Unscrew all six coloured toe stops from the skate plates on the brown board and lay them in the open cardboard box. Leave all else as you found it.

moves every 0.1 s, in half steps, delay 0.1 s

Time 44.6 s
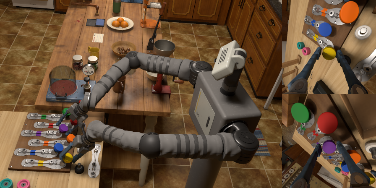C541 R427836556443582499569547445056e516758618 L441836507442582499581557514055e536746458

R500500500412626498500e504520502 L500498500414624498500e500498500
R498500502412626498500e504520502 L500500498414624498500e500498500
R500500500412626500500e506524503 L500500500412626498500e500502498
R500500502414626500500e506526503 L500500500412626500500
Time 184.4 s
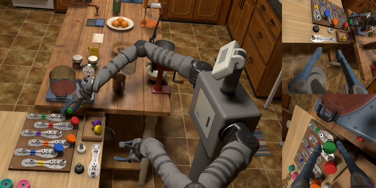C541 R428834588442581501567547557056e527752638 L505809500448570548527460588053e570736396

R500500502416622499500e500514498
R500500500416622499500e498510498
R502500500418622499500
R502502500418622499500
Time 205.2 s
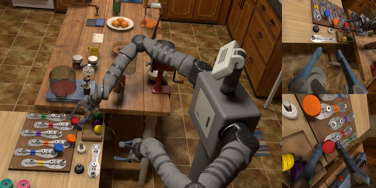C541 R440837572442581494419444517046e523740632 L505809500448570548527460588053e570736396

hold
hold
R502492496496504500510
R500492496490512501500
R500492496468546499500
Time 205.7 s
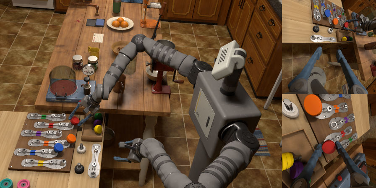C541 R440837572442581494419444517046e523740632 L505809500448570548527460588053e570736396

R500494496444582499500
R502504502426610495500
R500506502418620497500
R500502502416624497500
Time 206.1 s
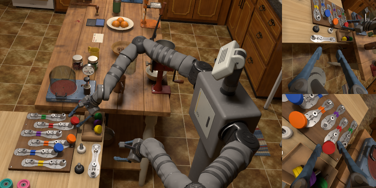C541 R440835572440580495438458567056e524743633 L505809500448570548527460588053e570736396

R500504502416624497500e502530504
R500504502414624496500e502528502
R500502502414622496500e502526502
R500502502414622498500e502528502
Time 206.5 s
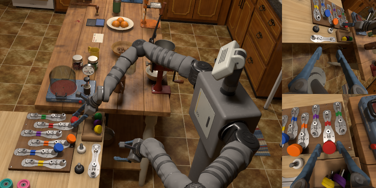C541 R440836572440580499502503600056e524749634 L505809500448570548527460588053e570736396

R500502500414622498500
R498502500414622498500
R498502502414622498500
R500502502414624498500
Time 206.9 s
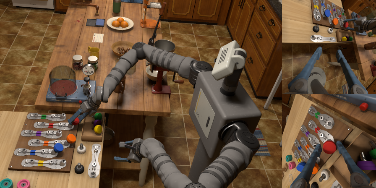C541 R440836572441581501564546561056e525754635 L505809500448570548527460588053e570736396

R502502500416624499500e502520498
R500500500416624499500e500518498
R500500500416624499500e502516498
R500500500416624499500e502518500
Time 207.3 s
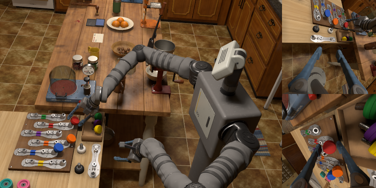C541 R440836572443582502580556478056e525758635 L505809500448570548527460588053e570736396

R502502500416624497500
R500500500416624497500
R500500500416624497500
R500500500416622497500
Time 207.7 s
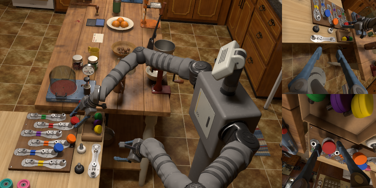C541 R440836572446584501538526411056e526761635 L505809500448570548527460588053e570736396

R500500498418616497500e509514509
R500502498442582497500
R500500500468544499500
hold
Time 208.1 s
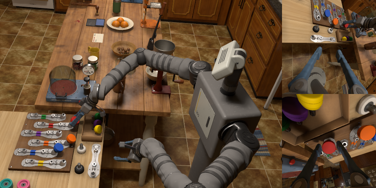C541 R440836572448585498479485403056e527764636 L505809500448570548527460588053e570736396

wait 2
R500500498
R500500498500498500481
R500500498502498498500
R500500500506490499500
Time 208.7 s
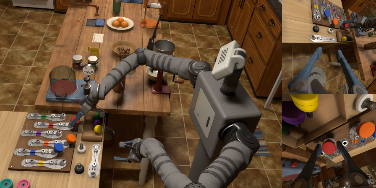C541 R440837572448585497477483404056e527764636 L505809500448570548527460588053e570736396

R500500500514482499500
R500500502530458501500
R500498500552426501500
R500498500570400502500
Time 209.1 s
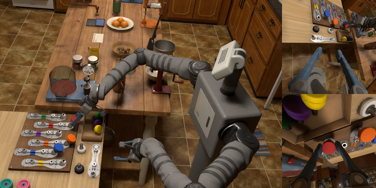C541 R440837572448586499491493401046e527764636 L505809500448570548527460588053e570736396

R500498502580386501500
R500498502582382501500e491478491
R500498502584380501500e491476491
R498498502584380501500
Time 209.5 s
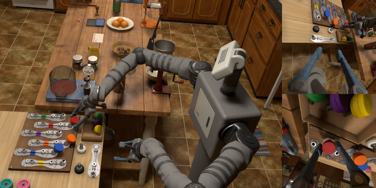C541 R440837572447585503552536423046e525761634 L505809500448570548527460588053e570736396

R498498502584380501500
R498496502584382501500
R498496502584382501500
R498494502584380501500e500476504
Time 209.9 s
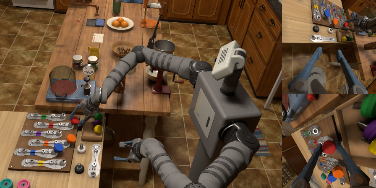C541 R440837572443582506582557497046e524758633 L505809500448570548527460588053e570736396

R500494502584380501500e501472506
R500494502584380501500e501470506
R500494500584380501500
R500492500584380501500
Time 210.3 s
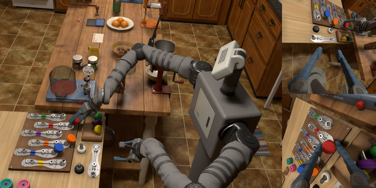C541 R441836572439579504555539574046e524754634 L505809500448570548527460588053e570736396

R500492500582380501500
R500492500582380501500
R500492498582380501500e500460500
R500492498582380501500e498456498
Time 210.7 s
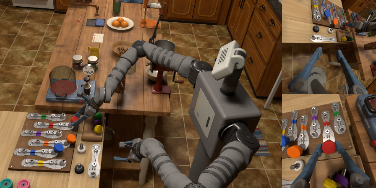C541 R441836572438578499490494599046e525750635 L505809500448570548527460588053e570736396

R502492498582380501500e497452494
R502492498582380501500
R502492498582378501500
R502492498568400502500
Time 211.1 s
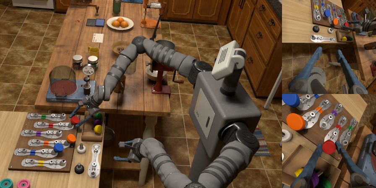C541 R441836572440580494432453557046e524743633 L505809500448570548527460588053e570736396

R502492498542438502500
R502492498518472500500
hold
hold
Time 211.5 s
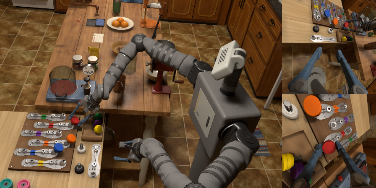C541 R441836572442581493419444517046e523739631 L505809500448570548527460588053e570736396

hold
R502492498498502500510
R502492498492510499500
R502492496470544499500e507526517
R500492498444582499500e510544523
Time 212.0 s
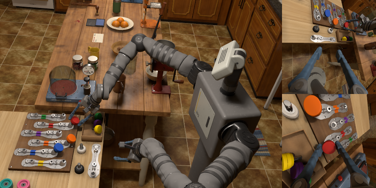C541 R441836572442581493419444518046e523739631 L505809500448570548527460588053e570736396

R500494500426610497500
R501506506418622495500
R500506504416624497500
R500504502416624497500
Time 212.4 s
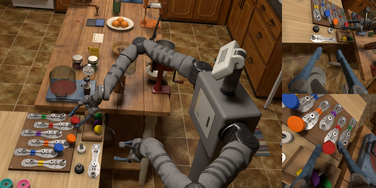C541 R440835572440580496445462574056e524746634 L505809500448570548527460588053e570736396

R500504502414622496500
R500504502414622496500
R500504502414622496500e502524500
R500504500414622498500e500522498
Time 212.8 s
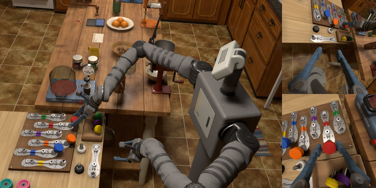C541 R440836572440580499511509599056e525752635 L505809500448570548527460588053e570736396

R500502500414622498500
R500502500414624498500
R500500502414624498500
R500500500416624499500
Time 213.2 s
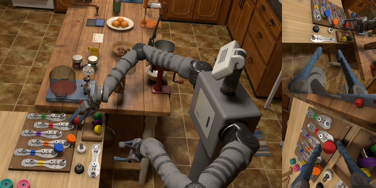C541 R440836572442581501569549552056e525756635 L505809500448570548527460588053e570736396

R500500500416624499500
R500500500416624499500e502518498
R500500500416624499500e502514500
R502502500416624499500e502514500
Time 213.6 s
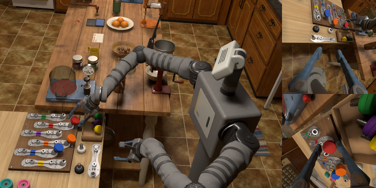C541 R440836572444583502578554468056e526760635 L505809500448570548527460588053e570736396

R500502500416624497500
R500502500416622497500
R500500500414622494500
R502500500418616495500
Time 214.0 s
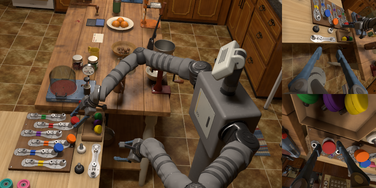C541 R440836572446584501530520407056e526763635 L505809500448570548527460588053e570736396

R500498500442582497500
R500500498468544499500
hold
R500500498498504500500
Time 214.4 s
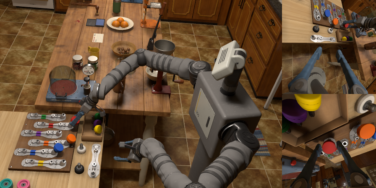C541 R440836572448585498478484404056e528766637 L505809500448570548527460588053e570736396

R500500500
hold
hold
R500500500502498500481
R500500500504494500500
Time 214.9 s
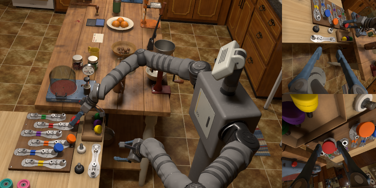C541 R440836572448585498476483404056e528766636 L505809500448570548527460588053e570736396

R500500500510486501500
R500500500518472500500e496488498
R500500500540442500500
R500500500560412501500
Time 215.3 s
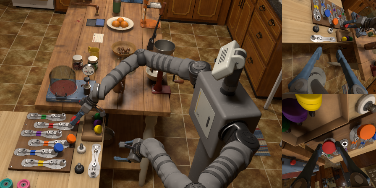C541 R440836572448585498483488402046e527765636 L505809500448570548527460588053e570736396

R500500500576392501500
R500500502582384501500
R500500502582380501500e491480493
R500500502584380501500
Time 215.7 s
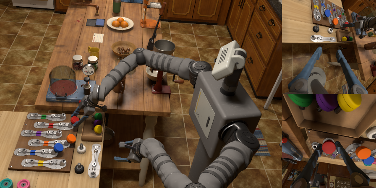C541 R441836572447585502537526411046e526763634 L505809500448570548527460588053e570736396

R500498502584380501500
R500498502584380501500
R500496502584380501500
R498496504584380501500e500476504
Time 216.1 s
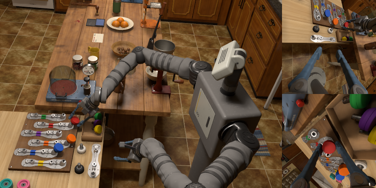C541 R441836572444583505580556476046e525760634 L505809500448570548527460588053e570736396

R498494502584380501500
R498494502584382501500
R498494502584382501500
R498492502584380501500
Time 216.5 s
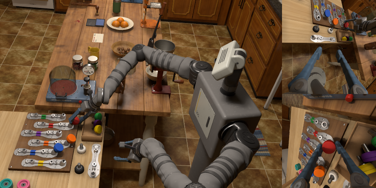C541 R441836572440580504567547558046e525756634 L505809500448570548527460588053e570736396

R498492502584380503500e503466506
R498492500584380503500
R498490500584380503500
R500490498584380503500
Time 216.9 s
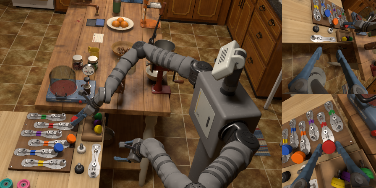C541 R441836572438579500508506599046e525752635 L505809500448570548527460588053e570736396

R500490498584380503500
R500490498584380503500
R500492498582380501500
R500492496578386503500
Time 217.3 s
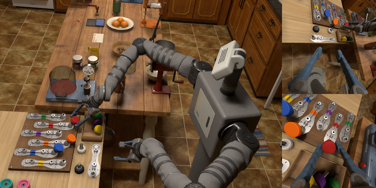C541 R441836572439579495443461573046e525746635 L505809500448570548527460588053e570736396

R502492496556418501500
hold
hold
R502492496502494500500
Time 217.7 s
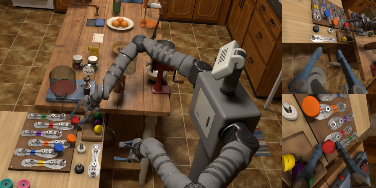C541 R441836572442581493419444519046e524741633 L505809500448570548527460588053e570736396

hold
hold
hold
R502492496496504502510
R502492496490512501500
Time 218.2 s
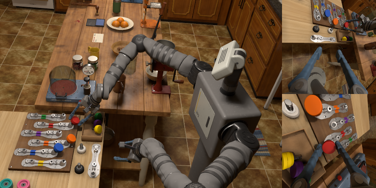C541 R441836572442581493419444516046e524740633 L505809500448570548527460588053e570736396

R500492496468546499500e502508504
R500496500444582499500e503520506
R500506502426610495500
R500506502420620497500
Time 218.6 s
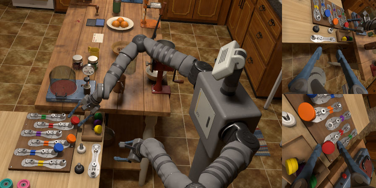C541 R441835572441580494425448541056e524741633 L505809500448570548527460588053e570736396

R500502502416624497500
R500502502416624497500
R500502502414624496500
R500502502414622496500
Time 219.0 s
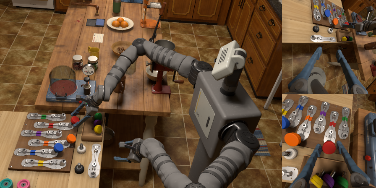C541 R441835572440580498476484596056e525748635 L505809500448570548527460588053e570736396

R500504502414622496500e502526500
R500502502414622498500e500522500
R500502500414622498500
R498500500414622498500
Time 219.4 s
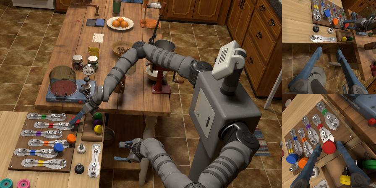C541 R441836572441581500545532583056e525753635 L505809500448570548527460588053e570736396

R500502500416624499500
R500502500416624499500
R500500500416624499500
R500500502416624499500e502518500
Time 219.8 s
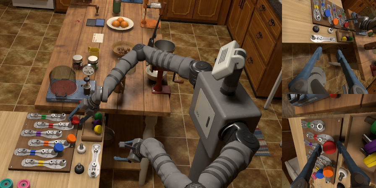C541 R441836572443582502581557511056e525757635 L505809500448570548527460588053e570736396

R500500500416624499500e502514500
R500500500416624499500e502514500
R502502498416624497500e504516502
R502502500416624497500e506518505
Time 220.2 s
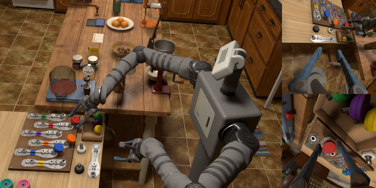C541 R440836572445583502559541431056e526760635 L505809500448570548527460588053e570736396

R500500500414622494500e507518507
R500500500418616495500e509516509
R500500500442582497500
R500500498470544499500
